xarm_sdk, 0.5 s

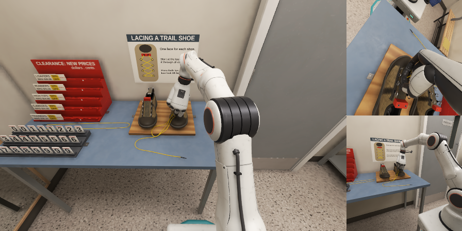R 691 131 88, 49 10 -87, -86 24 -46, 0, tips 25 57 155, 27 75 157, 10 64 89, -14 61 79, -31 60 72. Base. Camera 28 158 587, 78 1 -63, 2 -100 0
arm.set_servo_cartesian([690.9, 130.7, 88.1, -152.2, 11.6, -99.4])
arm.set_gripper_position(0)
arm.move_thumb(24.5, 57.4, 155.1)
arm.move_index(26.7, 74.6, 157.0)
arm.move_middle(9.6, 64.0, 88.8)
arm.move_ring(-14.0, 61.1, 79.0)
arm.move_little(-31.3, 59.7, 71.7)
base.move(0.0, 0.0, 0.0)

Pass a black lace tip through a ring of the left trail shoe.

arm.set_servo_cartesian([690.3, 122.0, 86.9, -152.2, 11.6, -99.5])
arm.move_thumb(27.6, 77.2, 143.5)
arm.move_index(30.7, 56.3, 145.1)
arm.move_middle(9.6, 64.1, 88.7)
arm.move_ring(-14.2, 61.4, 78.6)
arm.move_little(-30.8, 59.6, 71.8)
